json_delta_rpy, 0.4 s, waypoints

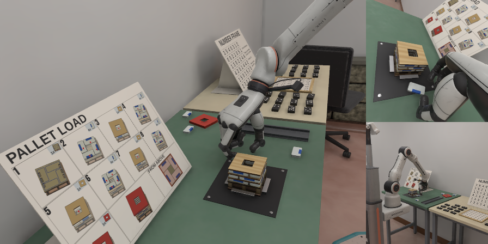R 588 165 25, -7 6 -100, 62 79 1, 26, tips 24 34 155, 24 100 156, 9 62 106, -14 57 94, -30 56 84. Base. Camera 419 871 483, 41 -81 -42, -90 -42 -9

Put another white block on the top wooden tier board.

{"arm": {"position": {"x": -3.6, "y": 2.4, "z": -6.1}, "rotation": {"roll": 0.0, "pitch": 0.1, "yaw": -0.1}, "grip": 0.14, "thumb": {"thumb_x": 0.0, "thumb_y": 7.5, "thumb_z": 0.0}, "index": {"index_x": 0.0, "index_y": -3.5, "index_z": 1.0}, "middle": {"middle_x": 0.0, "middle_y": 0.0, "middle_z": 0.1}, "ring": {"ring_x": 0.0, "ring_y": 0.0, "ring_z": 0.1}, "little": {"little_x": 0.3, "little_y": 0.0, "little_z": 0.0}}, "base": {"forward": 0.1, "left": 0.1, "turn_left": 0.0}}
